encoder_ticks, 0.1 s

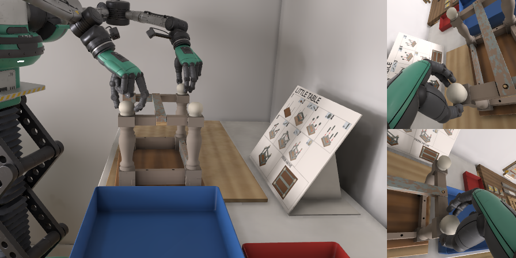R joints 118 42 -120 120 61 -66 92, 474 -104 252, 0 1 -100, 100 -9 0, 44, tips 15 17 125, 24 76 126, 6 76 126, -10 41 61, -22 40 55. L joints 101 63 -104 97 105 -48 -21, 529 229 250, 0 0 -100, -66 75 0, 43, tips 15 -18 124, 23 -77 125, 6 -76 125, -10 -42 61, -22 -40 55. Torso joints 325. Base. Camera 855 -970 459, -22 94 -27, 97 24 4
3390,2524,683,3416,2738,1296,3099,44,15,17,125,24,76,126,6,76,126,-10,41,61,-22,40,55,3198,2767,868,3149,3248,1503,1804,43,15,-18,124,23,-77,125,6,-76,125,-10,-42,61,-22,-40,55,325,0,0,2048

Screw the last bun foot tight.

3400,2603,661,3424,2760,1467,2830,44,15,17,125,24,76,126,7,76,126,-10,39,63,-21,39,58,3248,2789,814,3247,3002,1530,2228,43,14,-18,124,23,-77,125,6,-76,125,-10,-40,64,-21,-39,59,324,0,0,2048
